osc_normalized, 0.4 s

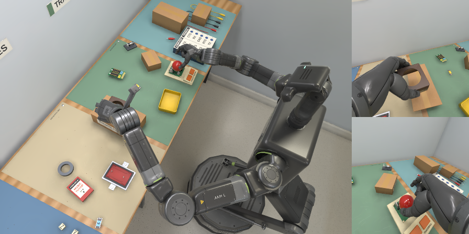R 612 -186 97, 44 21 -87, 68 -71 18, 49, tips 15 3 124, 15 91 126, 6 43 75, -10 40 67, -21 39 60. L 639 274 200, 8 -49 -87, -98 -18 0, 72, tips 15 -5 124, 21 -92 126, 4 -92 125, -12 -92 121, -27 -90 109. Base. Camera 263 649 1041, 17 -49 -86, -85 -51 12

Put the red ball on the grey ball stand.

[-0.003, 0.000, -0.028, 0.004, -0.007, 0.000, -0.02, 0.000, 0.000, 0.000, 0.000, 0.000, 0.000, 0.000, 0.000, 0.000, 0.000, 0.000, 0.000, 0.000, 0.000, 0.000, -0.001, -0.006, 0.001, 0.000, 0.000, 0.000, -0.19, 0.008, 0.002, -0.001, 0.000, 0.000, 0.000, 0.000, 0.000, 0.000, 0.000, 0.000, 0.000, 0.000, 0.000, 0.000, 0.000, 0.000, 0.000]
